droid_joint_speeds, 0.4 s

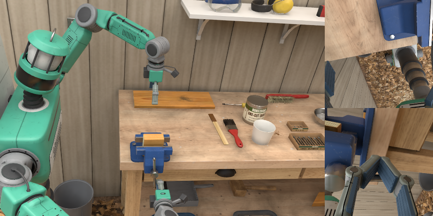R joints 76 47 80 97 0 -38 -21, 506 -90 -6, 0 99 -12, 0 -12 -99, 0. L joints 150 16 44 88 -32 -80 41, 486 157 251, 0 0 -100, 0 -100 0, 116. Torso joints 232. Base. Camera 314 -1051 964, 15 83 -53, 99 -12 9

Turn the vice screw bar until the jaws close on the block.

[0.22, 0.33, -0.09, 0.74, 0.00, 0.39, 0.11, 1.00, 0.00, 0.01, 0.00, 0.00, 0.00, 0.00, 0.00, 0.00, 0.000, 0.000, 0.000, 0.000]
